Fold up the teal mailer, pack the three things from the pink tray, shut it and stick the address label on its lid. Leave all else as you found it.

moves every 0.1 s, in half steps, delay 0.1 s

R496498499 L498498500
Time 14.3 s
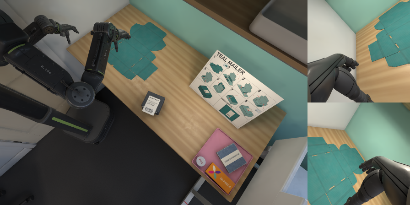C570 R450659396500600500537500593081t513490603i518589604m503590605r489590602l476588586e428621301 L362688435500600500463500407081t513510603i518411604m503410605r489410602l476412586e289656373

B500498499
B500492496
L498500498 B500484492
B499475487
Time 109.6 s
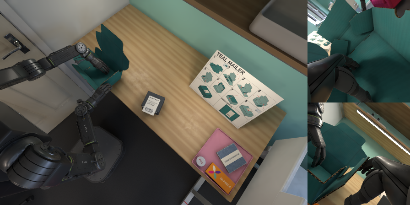C570 R419711349536572559547432556065t512503605i517579606m503581605r489581602l476582589e423689240 L401728396511599506418505557081t513512601i518415605m504414605r489414602l476415588e335663355

R491504491528526532500t500495499i500501500m500499500r500498500
R493506491530526530500t500490499i500503499m500499500r500498500l500499500
R493504491533524527500i500505499
R493504493535524525500t500496499m500499500 Lm501508502
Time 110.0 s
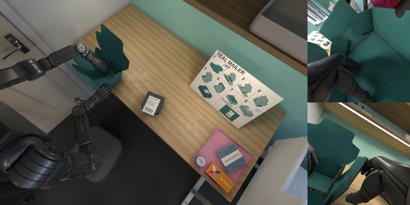C570 R418711347532569565566435536060t513504605i517576606m503578605r489579602l477579590e416690240 L401728396511599506418505557081t513512601i518415605m503414605r489414602l476415588e335663355

R491506493535524521500t500502500i500499500r500498500l500499501e476502513
R491506493538524519500t499500500i500499500r500499500l500498501
R491506493538522515500t500503500i500498500m500499500r500497500
R493506493537522511500t500511500i500494500m500497500r500497500l500497501e468500516 Li500499500
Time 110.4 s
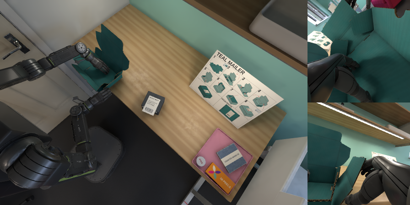C570 R417712346533558574578439513061t513503605i517576605m503577605r489577602l477578591e412690241 L401728396511599506418505557081t513512601i518415605m503414605r489414602l476415588e336663355

R495504495529518508500t500502500i500497500r500497500e464498513 Lm501509502
R497504495522514505500t500509500i500494500m500496500
R496502497514508504500t500495500i500501500m500499500e477498505
Rt500496500
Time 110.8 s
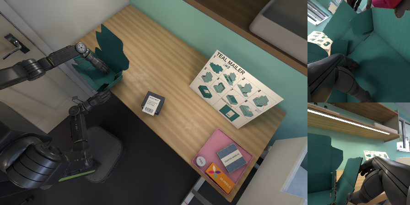C570 R416712346538547579581442495050t513510605i517571605m503573605r489574602l477575591e407690243 L401728396511599506418506557081t513512601i518414605m503414605r489414602l476415588e336663355

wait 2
Lm501509501
hold
R502500502498498502500t500497500i500503500m500502500r500502500l500502499
R509498511495496507500
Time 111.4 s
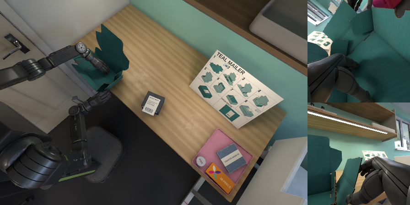C570 R416712345539546580581442493056t513505605i517573605m503574605r489574602l477575591e405690244 L401728396511599506418505557081t513512601i518414605m503414605r489414602l476415588e336663355

R517498521494494511500m500502500
R526498530
R532498533495496503500l500501500
R527498526493498495500 Li501500499
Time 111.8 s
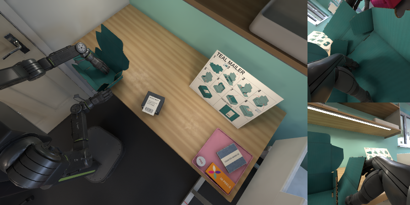C570 R419712349535550580584446497061t512503605i517576605m503576605r489576602l477577590e406690244 L401728396511599506418505557081t513512601i518414605m503414605r489414602l476415588e336663355

R516498516488496488500m500501500r500501500
R509498507481492479500 Li500501499
R503498505476488470500
R502500502475486464500 Li500500501
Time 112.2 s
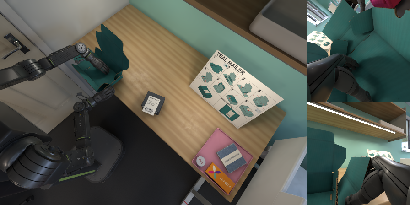C570 R422712352536553577580440504061t513502605i517576605m503576605r489577602l477578591e408690247 L401728396511599506418505557081t513512601i518415604m503415605r489414602l476415588e336663355

R500502502477482464500t499502500i500499500m500498500r500498500l500499501 Li500500501m501509502
R500506500479478465500t499508500i500495500
R498508498481476465500t498522499i500488500m500494500r500496500l500496501
R498514498484474468500t499538492i500479498m500489498
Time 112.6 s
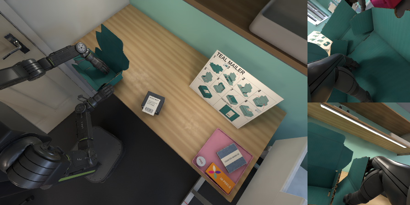C570 R422712352539556573566427520058t518504605i517575605m503575605r489575602l477576591e412690245 L401728396511599506418505557081t513512601i518415605m503414605r489414602l476415588e336663355

R494518497486472470500t499543486i501473496m500486498r500495500l500497500
R494520497487472476500t499529488m500487498l500499499
R494518499487474480500t497516492m500491499r500494500l500497500
R494518499486478484500t495501500i501489498m500498500r500496500l499500499
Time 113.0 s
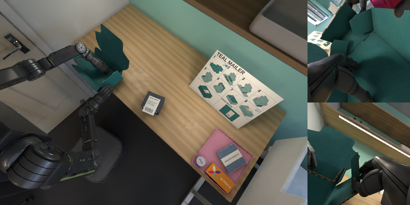C570 R421715352538555574549420534011t520538598i516564605m503560603r489570602l478569593e418689243 L401728396511599506418506557081t514512601i518415605m503414605r489414602l476415588e335663355

R494518497486480484500t493485506i501496500m500503502r500496500l499500499 Lm501510501
R492518497488482486500t493476507i501501500m500506502r500497500l499500499
R490518497488482486500t493478506i501499501m500502502r500495500l499498499 Lt501498500
R490518499489484488500t494480503i501497500l499499498
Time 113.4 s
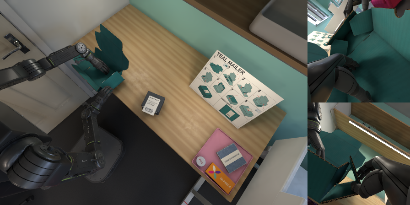C570 R420717351536557574538419544024t516527603i516565605m503562605r489566602l478565594e422689242 L401728396511599506418505557081t514512601i518415605m503415605r489414602l476415588e336663355

R490516499491486489500t496493501i502500500m500496500l499508498 Li499501500
R490516499493488489500t499505499i502497499m500499499r500496500l499503497 Lt500501500
R490518499494488487500t500508498i502496499l500496498 Lt501499501m501509502
R490516499496490487500l500492499 L494516499501500504500t500501501
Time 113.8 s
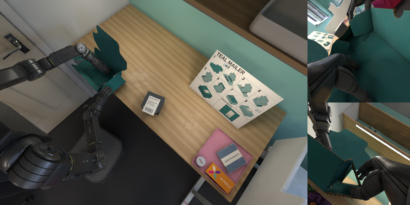C570 R419719351534558574529418550027t513523604i517566605m503560605r489561602l477567592e425688241 L401728396511599506418506557081t513512600i517415605m503415605r489414602l476415588e336663355

R490516499496490485500t500504499 Lt501498501m502508502
R490516499496492485500i500496500 Lt501499501
R490514501496494487500 Li500500501
R492510501497496492500r500499500
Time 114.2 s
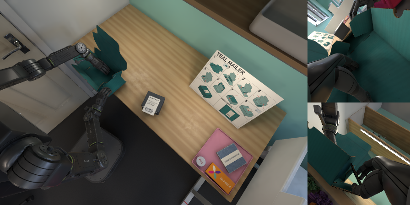C570 R418722350535556575519417553021t513530602i517565605m503561605r489559602l477560592e426688242 L401728396511599506418506557081t513513600i517415605m503415605r489414602l476415588e336663355

Ri500496500m500499500 Lt500499500i501500500
Lt500498500
Rt500500501l500499500
Lt500498501
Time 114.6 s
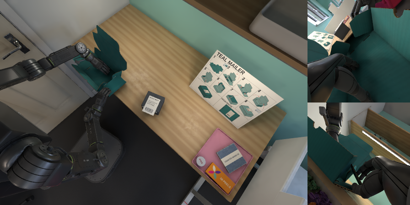C570 R417722350536556575516417554020t513530602i517564605m503560605r489558602l477560592e427688242 L401728396511599506418506557081t514512600i518415605m503415605r489414602l476415588e336663355

Rm500499500r500499500 Lt499501501m501508502
Rt500501500i501495499l500499500 Lt499499501
Rm500498500r500498500l500498500
Lt500497500
